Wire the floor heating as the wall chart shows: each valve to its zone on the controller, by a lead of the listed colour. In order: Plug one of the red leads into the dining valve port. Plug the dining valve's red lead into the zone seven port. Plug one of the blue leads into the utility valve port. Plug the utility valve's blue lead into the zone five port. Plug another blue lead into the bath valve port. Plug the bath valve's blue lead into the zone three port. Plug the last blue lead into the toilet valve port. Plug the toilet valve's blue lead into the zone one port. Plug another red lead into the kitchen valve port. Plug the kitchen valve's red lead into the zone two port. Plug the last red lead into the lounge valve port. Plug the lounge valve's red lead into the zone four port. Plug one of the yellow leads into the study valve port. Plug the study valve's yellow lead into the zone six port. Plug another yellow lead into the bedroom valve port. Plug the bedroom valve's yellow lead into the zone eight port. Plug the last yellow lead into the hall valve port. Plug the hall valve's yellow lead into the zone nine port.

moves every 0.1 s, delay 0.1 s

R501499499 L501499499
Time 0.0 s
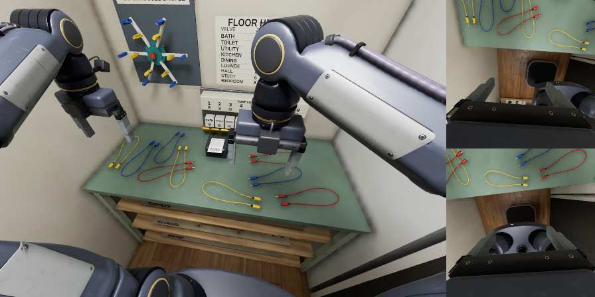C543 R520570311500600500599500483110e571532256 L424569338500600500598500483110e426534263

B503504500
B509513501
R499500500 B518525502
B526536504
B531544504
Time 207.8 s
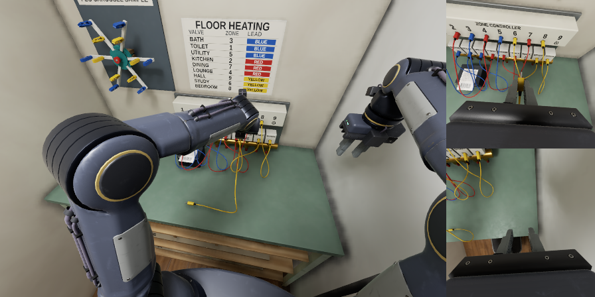C543 R591586339503599515599500483032e557531259 L520600384511576563599500483013e465533284

L528541535490500502500
L522540537491501501500
L517541535493501501500
L511542532496500500500
L508544529498500500500
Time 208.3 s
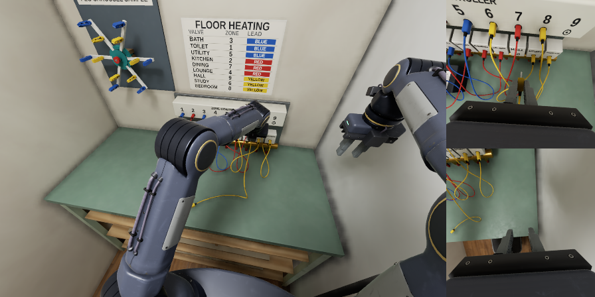C543 R590586339503599515599500483032e557531258 L532624401508586550599500483013e483550308

L505544527
L502542526
L494532522
L488521518
L489507513
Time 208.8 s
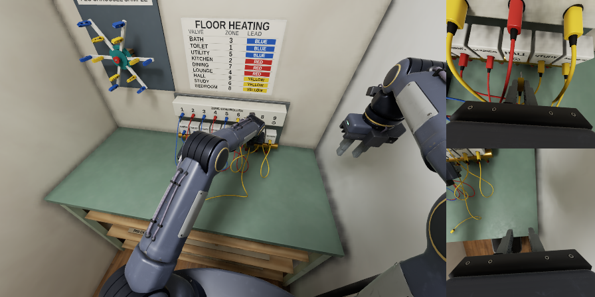C543 R590586339503599515599500483032e557531258 L533645415508587549599500483013e489568322

L493501510
L497499505
hold
L499499499
hold
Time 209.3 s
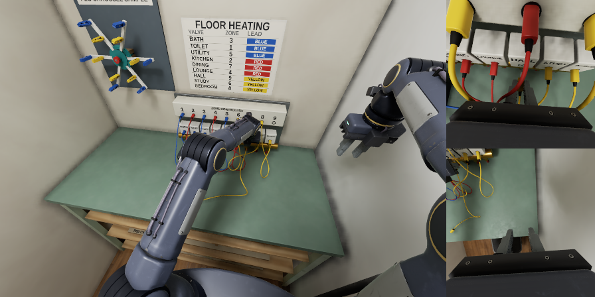C543 R590586339503599515599500483032e557531258 L531646419509587549599500483013e488572325

hold
hold
hold
hold
L500499504
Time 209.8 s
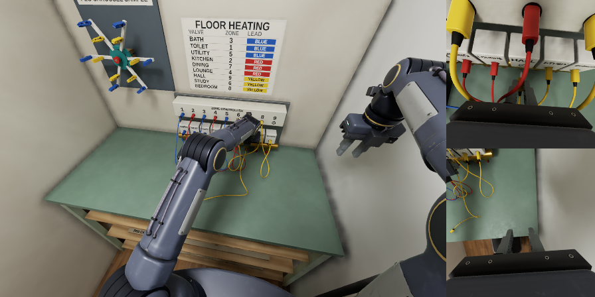C543 R590586339503599515599500483032e557531258 L531646419509587549599500483013e488572325

L501498509
L502499511
L501499509
L501499509
L501499510
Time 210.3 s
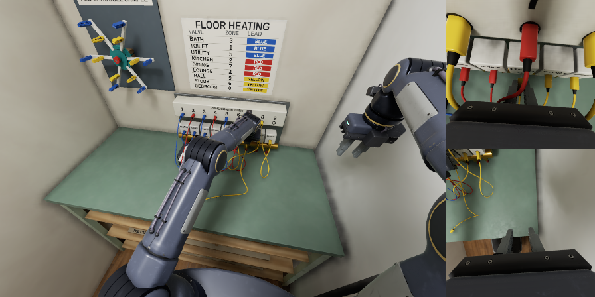C543 R590586339503599515599500483032e557531259 L532646423509587549599500483013e488577328

L501500511
L501500511
L500500510
hold
L499499502
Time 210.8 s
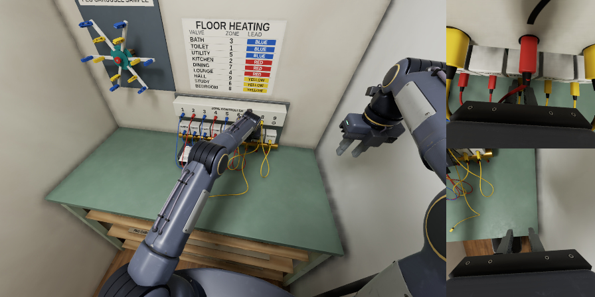C543 R591586340503599515599500483032e557531260 L532646427509586550599500483013e490582331

L498499499
L499499498
hold
L499499499
hold
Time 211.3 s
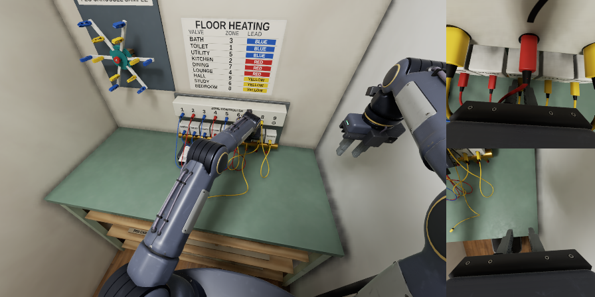C543 R591586339503599515599500483032e557531259 L532646426509586551599500483013e489580329

L499499499498500500520
hold
hold
hold
hold
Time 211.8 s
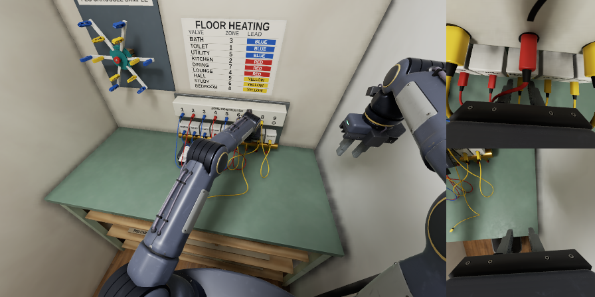C543 R591586339503599515599500483032e557531259 L532646426509586551599500483033e489579329

hold
R497500500500499500500 L498498499
R488506502501494500500 L497488493
R476514506503488500500 L496475487
R462521509505481499500 L496463479
R451526511506475500500 L495457473
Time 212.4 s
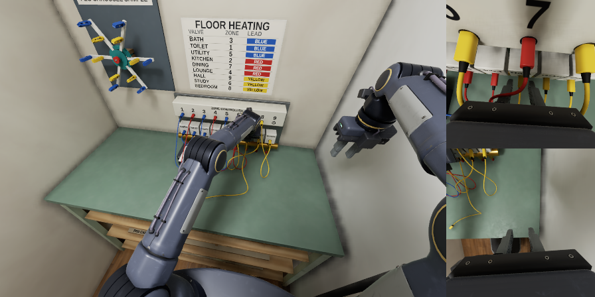C543 R586589340501599516600500491032e557530257 L531641423509586550599500483033e488575327

R445529511506473501500 L491454470498500501500
R443530511506473501500e494500503 L486456468
R443530511506473502500e492501507 L478462465497500501500
R442530510506472503500e493502511 L470468461496500501500
R442530509506472503500e493503515 L462474458495500501500
